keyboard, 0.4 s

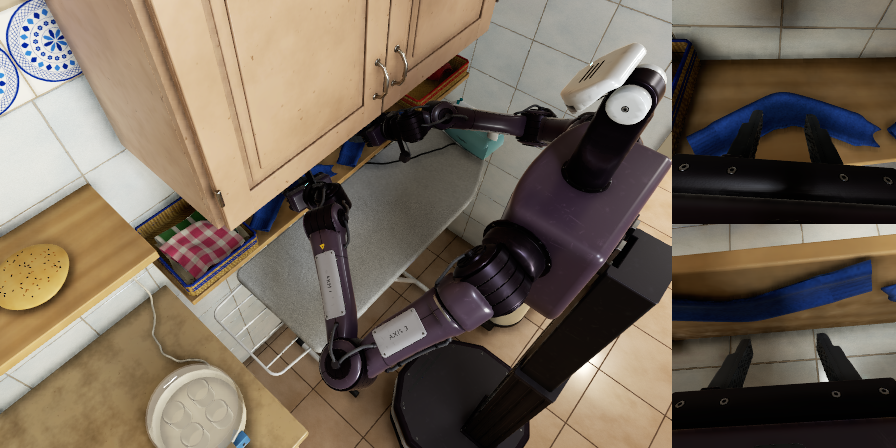R 56 947 1010, -60 58 55, -68 0 -73, 68. L -126 920 785, -51 52 68, 80 0 60, 44. Base. Camera 2140, -1 81 58, 100 2 0

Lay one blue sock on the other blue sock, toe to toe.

R> a37 r4 s53 i1 j1 x14 L> a33 f7 s28 k1 q9 l1
